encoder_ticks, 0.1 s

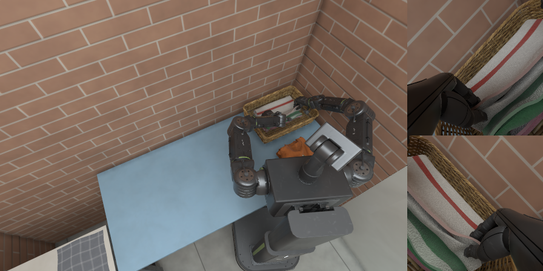R joints 94 29 -145 61 19 10 98, 674 -242 90, 12 7 -99, 87 48 14, 2, tips 12 29 106, 18 44 106, 4 44 107, -10 39 102, -24 40 91. L joints 79 1 -111 71 37 -70 104, 599 -43 91, 14 3 -99, -97 -21 -14, 3, tips 14 -28 106, 18 -44 106, 6 -44 107, -11 -38 102, -23 -40 91. Torso joints 780. Base. Camera -240 329 1328, 53 3 -85, -6 -100 -7
3114,2382,393,2740,2265,2165,3164,2,12,29,106,18,44,106,4,44,107,-10,39,102,-24,40,91,2943,2064,785,2859,2467,1248,3233,3,14,-28,106,18,-44,106,6,-44,107,-11,-38,102,-23,-40,91,780,0,0,2048

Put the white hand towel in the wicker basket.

3125,2375,362,2750,2244,2171,3204,0,17,62,90,16,27,98,4,33,101,-11,39,102,-24,40,91,2936,2062,790,2863,2480,1245,3229,0,16,-59,91,16,-26,98,4,-33,101,-11,-38,102,-23,-40,91,780,0,0,2048
